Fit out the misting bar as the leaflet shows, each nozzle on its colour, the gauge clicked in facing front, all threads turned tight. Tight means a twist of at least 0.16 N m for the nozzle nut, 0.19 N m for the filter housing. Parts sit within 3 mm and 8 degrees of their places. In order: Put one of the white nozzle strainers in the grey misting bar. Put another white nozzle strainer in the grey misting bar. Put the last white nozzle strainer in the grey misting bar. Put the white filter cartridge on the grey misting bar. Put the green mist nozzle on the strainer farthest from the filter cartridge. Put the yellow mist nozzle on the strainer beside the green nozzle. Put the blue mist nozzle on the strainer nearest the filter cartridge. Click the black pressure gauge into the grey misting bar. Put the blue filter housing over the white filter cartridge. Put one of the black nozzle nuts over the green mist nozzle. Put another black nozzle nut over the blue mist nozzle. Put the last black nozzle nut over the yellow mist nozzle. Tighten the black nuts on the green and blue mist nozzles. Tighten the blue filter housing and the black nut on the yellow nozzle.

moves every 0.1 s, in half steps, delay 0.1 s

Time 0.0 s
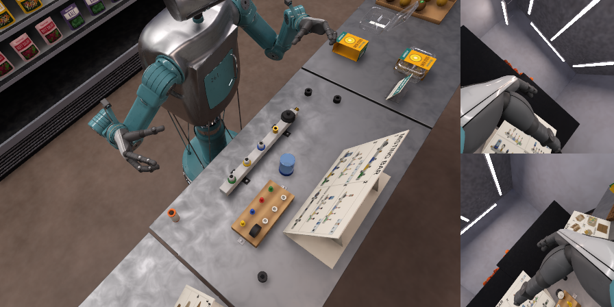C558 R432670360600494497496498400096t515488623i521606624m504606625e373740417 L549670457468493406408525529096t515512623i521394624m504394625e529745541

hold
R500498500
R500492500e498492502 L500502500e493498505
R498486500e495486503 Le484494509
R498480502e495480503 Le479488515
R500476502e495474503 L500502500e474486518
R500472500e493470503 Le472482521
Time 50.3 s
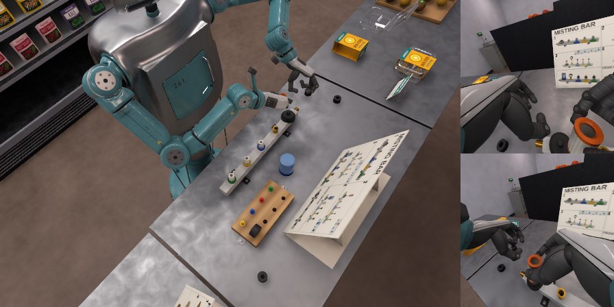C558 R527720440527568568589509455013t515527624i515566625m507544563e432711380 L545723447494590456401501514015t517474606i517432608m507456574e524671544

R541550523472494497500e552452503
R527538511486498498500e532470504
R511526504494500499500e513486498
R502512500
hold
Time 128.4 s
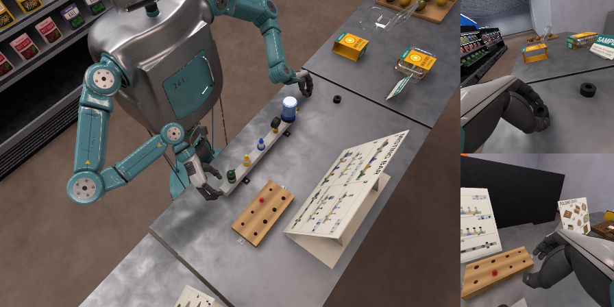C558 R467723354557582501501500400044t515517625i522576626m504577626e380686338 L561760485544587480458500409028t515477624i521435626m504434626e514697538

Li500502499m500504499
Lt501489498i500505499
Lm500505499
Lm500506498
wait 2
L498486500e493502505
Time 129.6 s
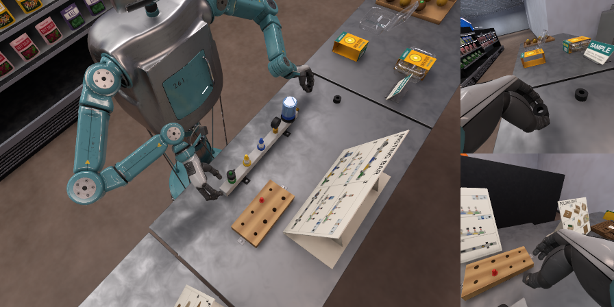C558 R467723354557582501501500400044t515517625i522576626m504577626e380686338 L560749482540589476452498412025t516474624i521434625m504434626e514694540

L477414445498536514500e527466495
L474418439498538514500t500488497i499507498e531468487
L469424434498540514500t500487497i499508498m500506498e528480479
L466430431498542512500t500486497e525492472
L460436428496544509500t500488497i500507498
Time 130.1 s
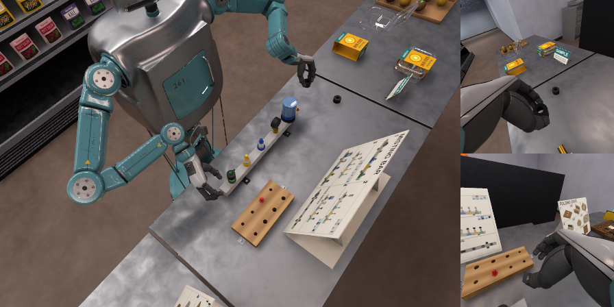C558 R467723354557582501501500400044t515517625i522576626m504577626e380686338 L553727467519592465427489432025t515474624i521434625m504434626e521686539

L456440425495544507500t500490498i500506499
L453444425495544505500i500505499m500505498
L449448424495544503500e528500446
L445456421496546501500e534484447
L443464421494546501500e527488442
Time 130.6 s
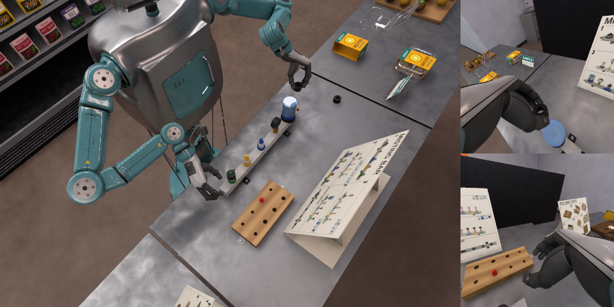C558 R467723354557582501501500400044t515517625i522576626m504577626e380686338 L540711447497591459407482467025t515475624i521434626m504434626e528687526

L439472420492546499500t501488497i500507498m501506498e517506438
L435482419492546497500t500489498i500506498e510516435
L433498419491546494500t500490498m500505498
L433514421491546492500i499505499m500505498
L435536430490544490500t501489497
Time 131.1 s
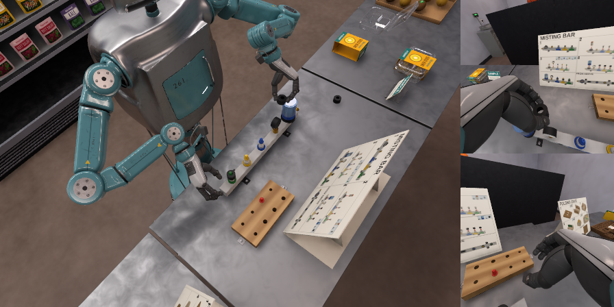C558 R467723354557582501501500400044t515517625i522576626m504577626e380686338 L522705425482589458402485510025t515475625i521435625m504434626e532689509

L440556438490542490500t501487497i499506498m500506498
L450578452490538488500t501486497i500507498
L461588467490532488500i500508498
L475580481491524492500
L485564491493516495500
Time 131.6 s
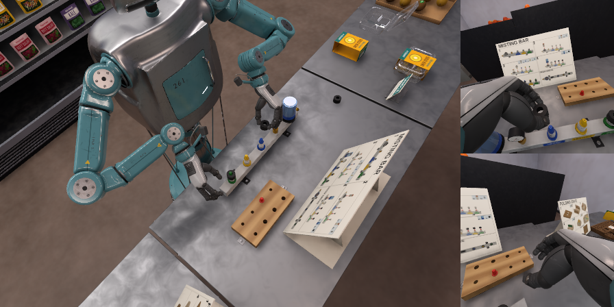C558 R467723354557582501501500400044t515517625i522576626m504577626e380686338 L507721410475588459411497546025t515474624i521435625m504434626e526699505

L494546497496508497500
L498532502t500490498i500505499m501505499
L500516502500500500500
Lm501505498
L500500500
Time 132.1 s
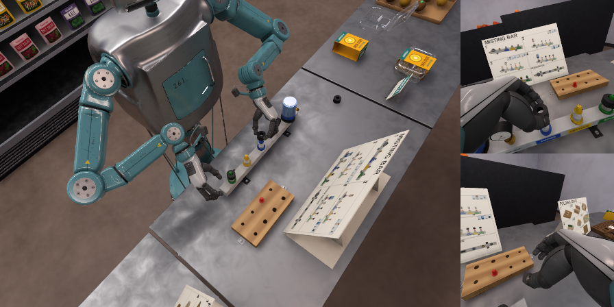C558 R467723354557582501501500400044t515517625i522576626m504577626e380686338 L505732409475587459415500553025t515475625i521434626m504434626e523702509

hold
hold
L500502500506500503500
L500506500511502504500
L500510498511502504500
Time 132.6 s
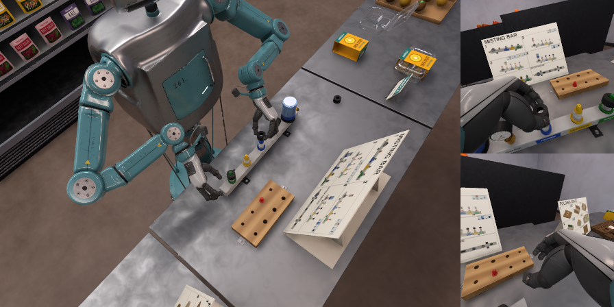C558 R467723354557582501501500400044t515517625i522576626m504577626e380686338 L505732409474588460415499553025t515475625i521435626m505434626e523702509

L498516500509500504500
L500518500
L500520500
L500520500
L500518500
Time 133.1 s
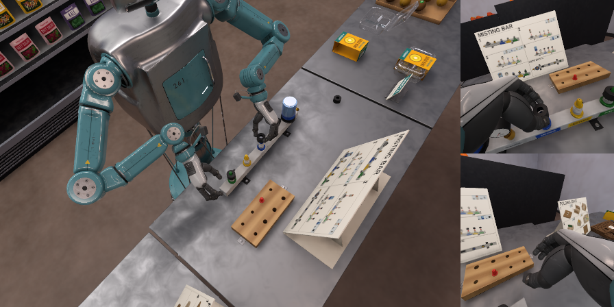C558 R467723354557582501501500400044t515517625i522576626m504577626e380686338 L505736409471590466416493553025t515475625i521435626m505434626e523703507

L500516500
L500512500
L500506500
hold
hold
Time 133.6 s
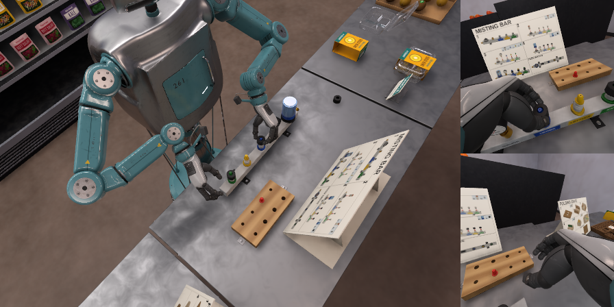C558 R467723354557582501501500400044t515517625i522576626m504577626e380686338 L505740409471590466416493553025t515475625i521435626m505434626e522704508

hold
L500504500t501490498i499505498
L500506502
L500508502
L500508500502500500500
L500506500
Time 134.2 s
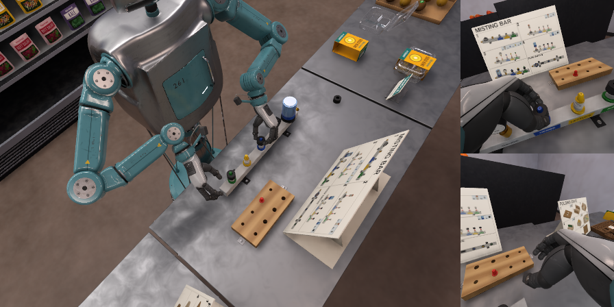C558 R467723354557582501501500400044t515517625i522576626m504577626e380686338 L505741409472590466416493553025t515475625i521435625m505434625e521704508

L500504500
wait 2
L500498502t501488497i500506498m500506498
hold
Li500506499
hold
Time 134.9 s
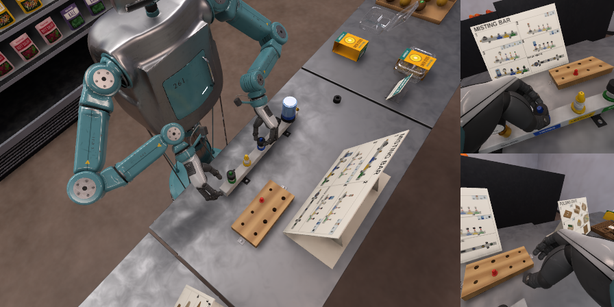C558 R467723354557582501501500400044t515517625i522576626m504577626e380686338 L505742409472590467416493553025t516474625i521434625m505434625e521704508

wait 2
Lt500494499i500503499m500503499
Lt500499500i500500499m500501500
L500500502500502500500t500501500i500499500m500499500
Lt500502500i500498500m500498500
Lt500502500i500498501m500498500
Lt500503500i500497500m500497500
Lt500507500i500492500m500492500
hold
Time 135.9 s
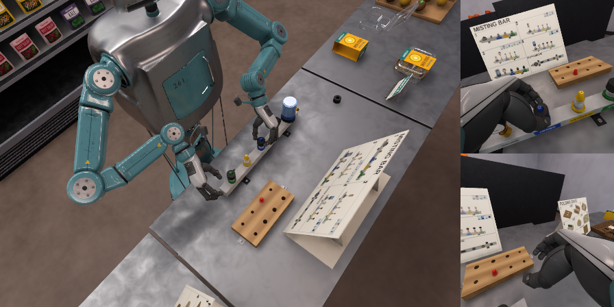C558 R467723354557582501501500400044t515517625i522576626m504577626e380686338 L505742409471590467416493554031t516477625i522431626m505431626e521704508

Lt500504500
hold
L500496500
L503486505
L508474510500498500500
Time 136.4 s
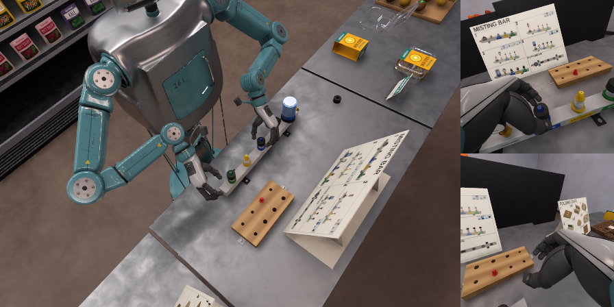C558 R467723354557582501501500400044t515517625i522576626m504577626e380686338 L505741409471590467416493554044t516483625i522424625m505423626e521704508

L515462517500496500500
L524452525498492500500
L538444537498484500500
L550440550498476502500
L561444558498470502500e518456550
